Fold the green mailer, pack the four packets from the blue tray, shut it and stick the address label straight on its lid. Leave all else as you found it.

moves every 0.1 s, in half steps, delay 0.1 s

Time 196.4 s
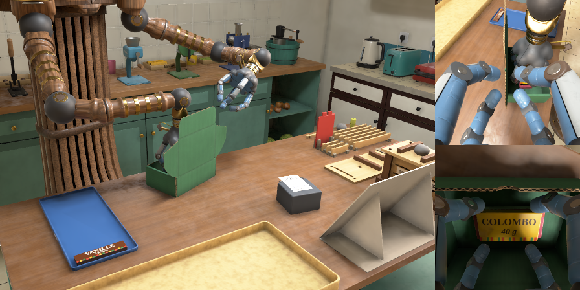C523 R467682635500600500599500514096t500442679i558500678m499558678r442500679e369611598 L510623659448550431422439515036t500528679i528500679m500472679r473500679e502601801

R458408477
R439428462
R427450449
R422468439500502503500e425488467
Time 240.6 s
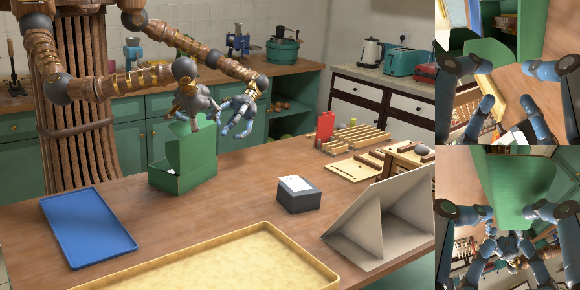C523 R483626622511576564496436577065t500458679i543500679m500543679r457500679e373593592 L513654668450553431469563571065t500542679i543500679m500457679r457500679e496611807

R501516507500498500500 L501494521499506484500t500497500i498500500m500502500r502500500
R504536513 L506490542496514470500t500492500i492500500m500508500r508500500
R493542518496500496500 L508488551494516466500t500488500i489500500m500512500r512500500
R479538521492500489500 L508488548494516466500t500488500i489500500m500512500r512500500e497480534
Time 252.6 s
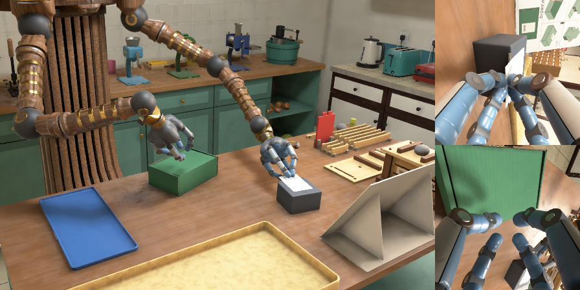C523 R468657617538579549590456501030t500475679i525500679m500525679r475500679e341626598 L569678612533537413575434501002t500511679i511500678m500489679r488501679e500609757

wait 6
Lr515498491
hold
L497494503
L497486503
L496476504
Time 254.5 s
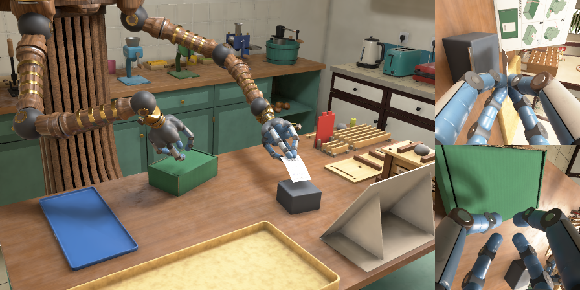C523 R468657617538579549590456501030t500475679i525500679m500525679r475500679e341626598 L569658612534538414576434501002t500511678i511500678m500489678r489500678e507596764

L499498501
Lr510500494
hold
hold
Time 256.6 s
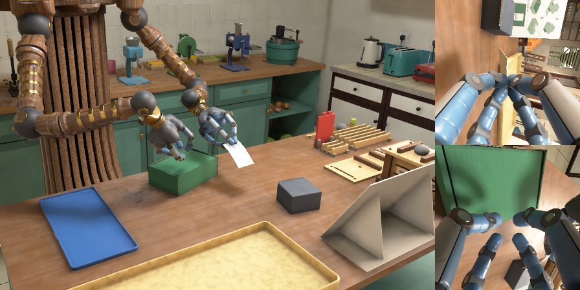C523 R468657617538579549590456501030t500475679i525500679m500525679r475500679e341626598 L513653629560538429571435525001t500510678i511500678m500489678r489500678e473645782

L398500528500486500500
R499498501 L397500527501486499500
L398500525501486499500
L398502525500486500500m501512493
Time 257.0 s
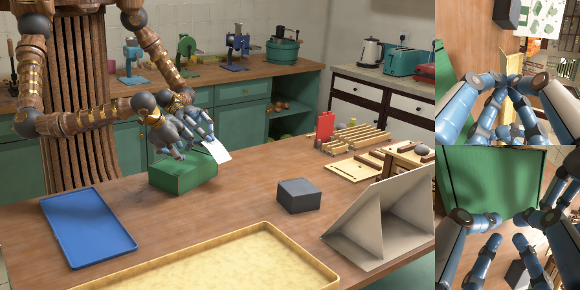C523 R468657617538579549590456501030t500475679i525500679m500525679r475500679e341626598 L491653635567537435568434532001t500510678i511500678m500489678r489500678e459655780

L401502525500488500500e436534479
L412502522500490500500
L428502518500490500500r515500491
L449502514
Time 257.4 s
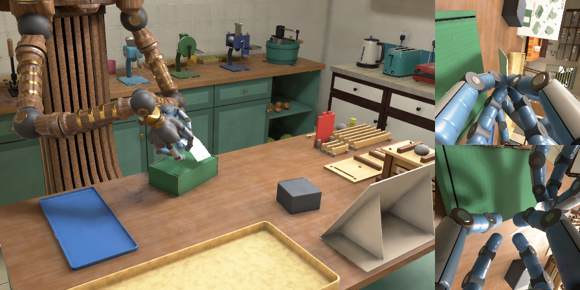C523 R468657617538579549590456501030t500475679i525500679m500525679r475500679e341626598 L471653640572537441565434538001t500510678i511500678m500489678r489500678e447661776

L465502510500496500500
L482500507
Lt500493497i491500495m502507496r511500494
hold
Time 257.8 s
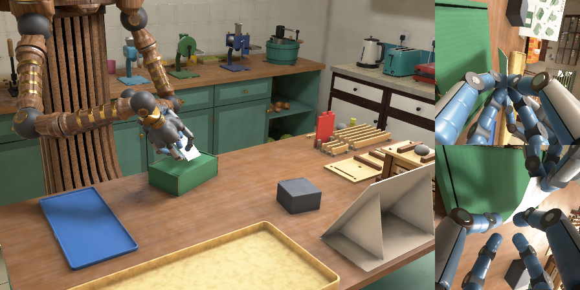C523 R468657617538579549590456501030t500475679i525500679m500525679r475500679e341626598 L463654642574537443564434540001t500510678i511500678m500489678r489500678e443663774

Lm501508496r510500495
Lr510500494
hold
hold
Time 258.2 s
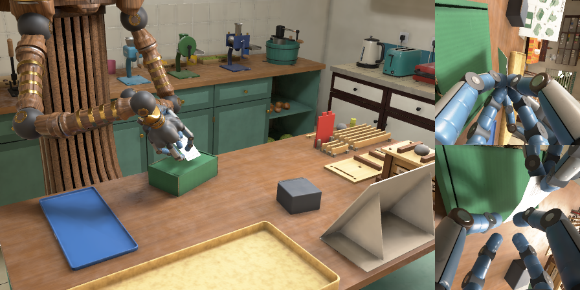C523 R468657617538579549590456501030t500475679i525500679m500525679r475500679e341626598 L463654642574537444564434540002t500510679i511499678m500488679r489500679e443663774

L500500503
hold
hold
hold
L499514504
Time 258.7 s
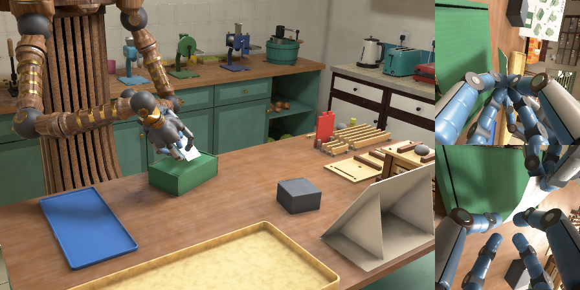C523 R468657617538579549590456501030t500475679i525500679m500525679r475500679e341626598 L463654642574537444564434540002t500510679i511499678m500488679r489500679e443663774

L499530504
L499534504
L499532504501500501500
L497524503504500504500e490504501
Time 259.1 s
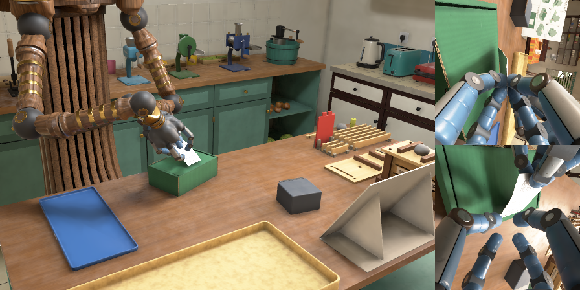C523 R468657617538579549590456501030t500475679i525500679m500525679r475500679e341626598 L463660642574537444564434540002t500510679i511499678m500488679r489500679e444662776

L496518504506500506500
L493516507504500507500
R501500507 L491516508506500509500
R511504525 L493518507510500513500
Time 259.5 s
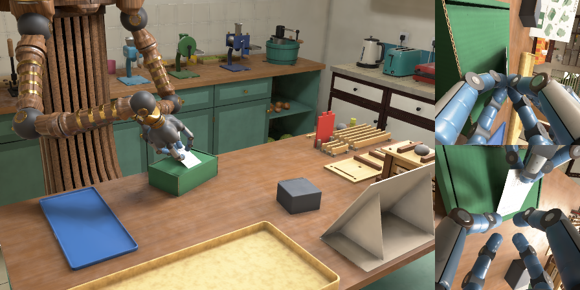C523 R468657617538579549590456501030t500475679i525500679m500525679r475500679e341626598 L462665643572542445567436538002t500510679i511499678m500488679r489500679e443663777

R523510545e521502507 L493522507513500516500
R525518554 L494522508513500516500
R521526552 L496518507511500514500
R518534550500500500500 L496510504507500510500
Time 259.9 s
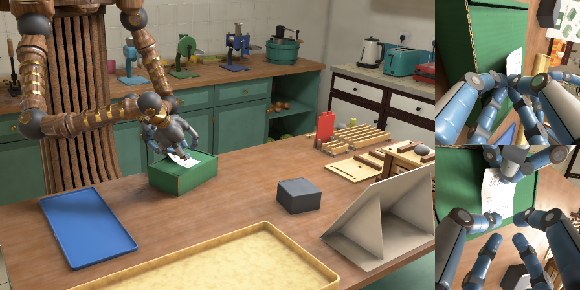C523 R473660626537579549590456502030t500475679i525500679m500525679r475500679e344627599 L460670644567555449573440533002t500510679i511499678m500488679r489500679e440664776

R514538542
R510538533
R503536523
R499526513
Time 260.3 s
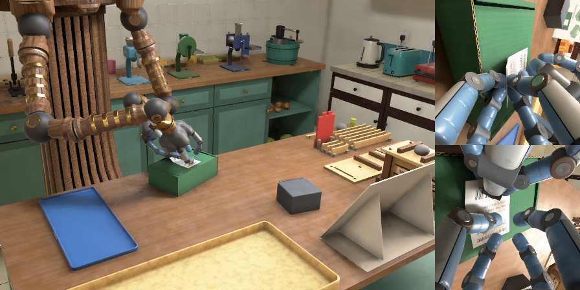C523 R476669634537579549590457502030t500475679i525500679m500525679r475500679e347632604 L460671644565558450575442531002t500510679i511499678m500488679r489500679e439664775

R499518507e500502503
R500516506t500496502 Lt500492495i489501493m501510494r512500493
Rt500494503 Li488501492m501511493r513501492
Rt500493504r496497502 Lt500490494i486501492m501513493r515501492
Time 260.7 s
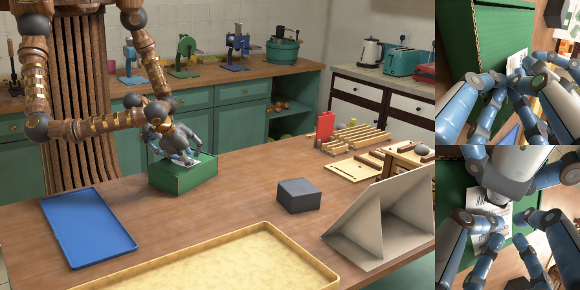C523 R475671635538579549590456501024t500481676i525500679m500525679r478502677e346633605 L460671644565558451575442531002t500510679i511499678m500488679r489499678e439664775

Rt500491504r495496502
Rt500490505r494496503 Lt500493496i490501494m501509495r511500494
Rt500489505r493495503 Lt500498499i496500498m500503498r503500498
Rt500488506 Lt500501500i501500500m500499500r499500500
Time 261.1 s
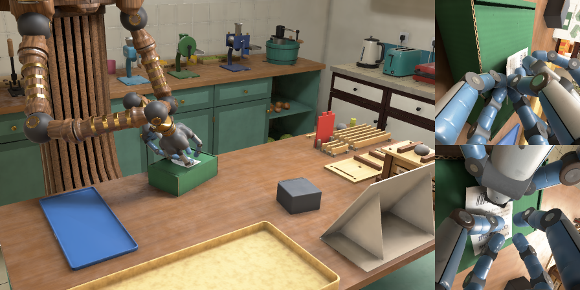C523 R475671635537579549590456501025t500480676i525500679m500525679r479502677e346633605 L460671644565558450575442531002t500510679i511499678m500488679r489500679e439664775

Rt500487506r492495504 Lt500501500m500498500r499500500
R500512506t500486506 Lt500502499i502500499r498500499
R500512506t500486506r491495504 Lt500502499i502500499m500497499r498500499
Rt500485506r490495504 Lt500506500i507500500m500494500r495500500
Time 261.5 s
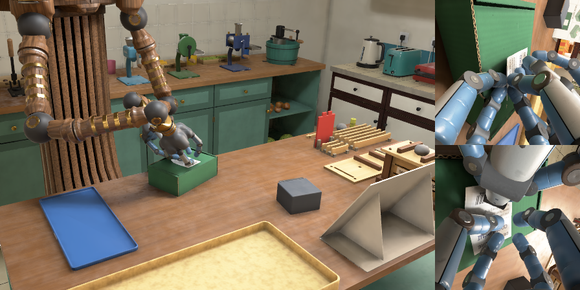C523 R476671635538579549590456502025t500479677i525500679m500525679r479501677e346633605 L460671644565558451575442531006t500513679i513499678m500487679r487500679e439664775

Rt500484507 Lt500510501i513501501m500488500r491500501
Rt500484507r489496505 Li515501501m500487500
Rt500483507r488496505 Li516501503m500486501
Rt500483507 Li515499504m500487502
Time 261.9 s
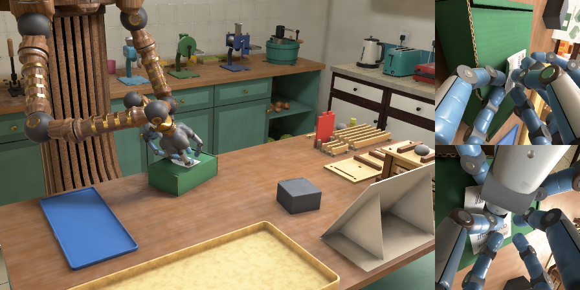C523 R476670635538579549590456502027t500478677i525500679m500525679r478499678e347633605 L461671645565558451575442532020t500522679i519501675m500482677r479500679e439664775

Rt500482507r487497505 Li514498505m500487503
Li513497505m500487504
Rt500481507r486497505 L492504500i513497505m499487504
L493502501i513497505m499486505
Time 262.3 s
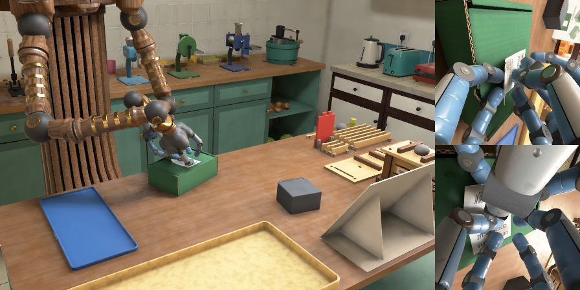C523 R476670635538579549590456502027t500478677i525500679m500525679r478499678e347632605 L461670645565558451575442531023t500523679i523502677m501480676r478500679e438664774

Rt500480508r485498505 L493502501i512496505
Rt500480508 L489500503m498487505e493504501
Rt500479508r485498506 L483498508m498488505
Rr485498506 L473496515
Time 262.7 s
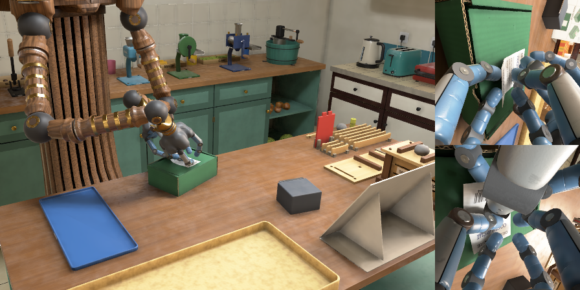C523 R476670635538579549590456502028t500477678i525500679m500525679r477499678e347633605 L460669645565558451575442531027t500523679i527501679m501476678r478500679e438665774

L458492525i507496503
Rr485499505 L446490531i504496502m498494501
L472492523i499498501m500505499
Rr485499505 Li493501498m501509498
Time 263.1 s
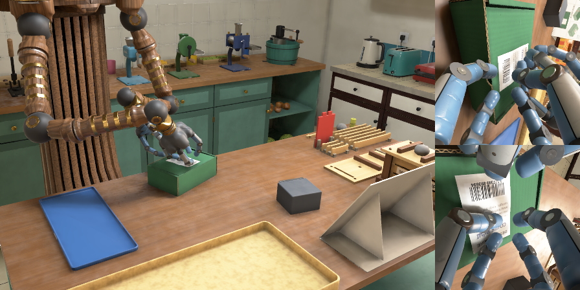C523 R475670635538579549590456501029t500476678i525500679m500525679r476499679e347633605 L452668650565557450575442531036t500523679i533497682m499467682r477500679e440664776

L501500501i491502497m501509497
Rt500481507r485500505 Li492502497m501506498
hold
hold
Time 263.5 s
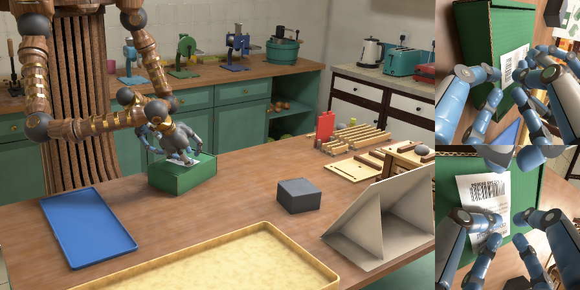C523 R476670635538579549590456501029t500476678i525500679m500525679r476499679e347633605 L452668651565557450575442531027t500523679i524499679m500476679r477500679e440664777

hold
L500500500
hold
Rt500482506r485500505
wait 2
R499506504t500476506i505500500m500506500r478500505 L507474535e521492521
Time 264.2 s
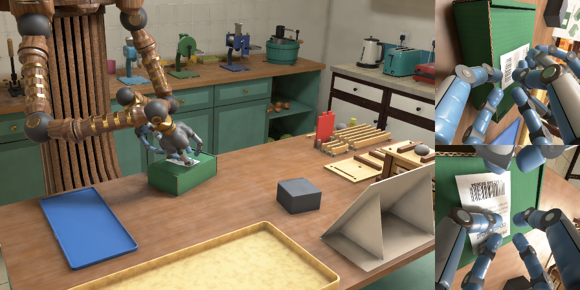C523 R476670635538579549590456501029t500476678i525500679m500525679r475500678e347633605 L452668650565558450575442531026t500523679i523500679m500477679r477500679e440664777

R499494504t500469505i511500500m500511500r471500504 L514450571e545480543
R490482504t500465503i514500500m500514500r468500502 L529444584e556472554
R482476504497500503500t500471501r474499500 L542450576e552470555
R480484506489500508500 L556454557e542474548
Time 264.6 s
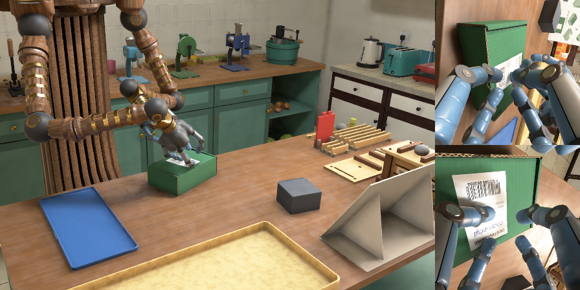C523 R475667635537579549590456502059t500455681i534500679m500534679r455501681e346632604 L455660662565557450575442531026t500523679i523500679m500477679r477500679e448660785

R483492508479500515500t500497498i500500499m500501499r497499498 L569458538e531476540
R489496508473500518500t500516497i493500497m500494497r517500496 L579462540e531472548
R493496507472500520500t500504498i501500500m500501500r504500498 L582468551e535464564
R494498508472500520500t500506500r506500500 L569476558e531460574
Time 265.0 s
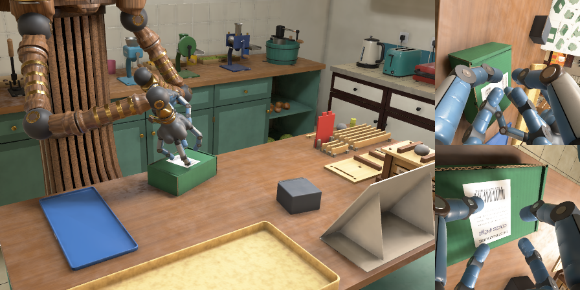C523 R471666636530588537594466506074t500444679i537500678m500537678r445500679e349626600 L470651672565558450575442531026t500523679i523500679m500477679r477500679e457654796

R496496510472500520500t500506501r506500501 L552482555e521464569
R494498508472500520500t500511501r511500501 L527490535e511478542
R494498506474500517500t500502499i499500500m500499500r502500499 Le503494511
R496500501486500511500t500504498i493500498m500493498r507500497
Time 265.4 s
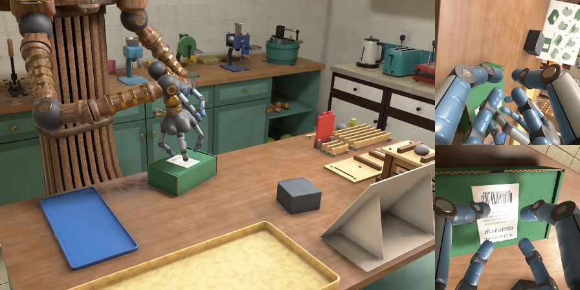C523 R470666637516597517598482512066t500454679i540500678m500539678r455500679e360617597 L481647683565558450575442531026t500523679i523500679m500477679r477500679e461647810

Rt500504500i500500501m500501501r503500500
Rt500503500i499500500m500499500r503500500 L497500500
Rt500505499i494500498m500494498r508500499
R497498503t500502500i502500500m500502500r501500500
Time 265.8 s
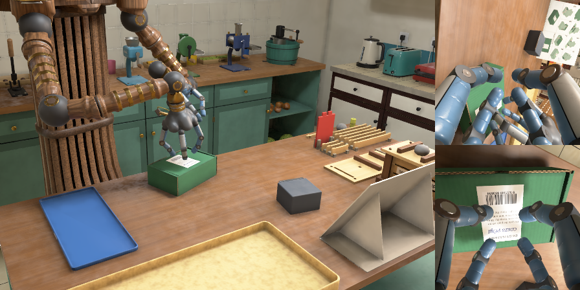C523 R470666637511599511598487513060t500458679i537500679m500538678r459500678e364614597 L481647683565558450575442531026t500523679i523500679m500477679r477500679e461647810

Rt500502500i499500500m500499500r502500500
Rt500500501i506500502m500506502r497500501 L497500500
Rr498500501 L496500499
hold
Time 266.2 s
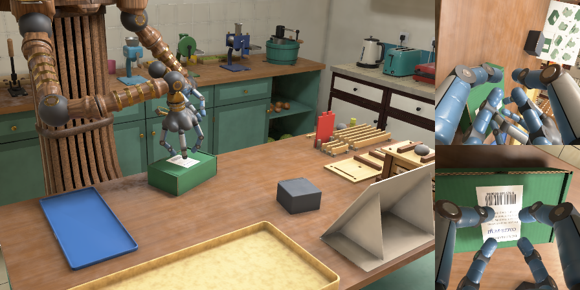C523 R470666637511599511598487513056t500460678i537500678m500537678r462500678e364614597 L481647683565558450575442531026t500523679i523500679m500477679r477500679e461647810

hold
hold
R496502501487498507500
R493506504476498515500
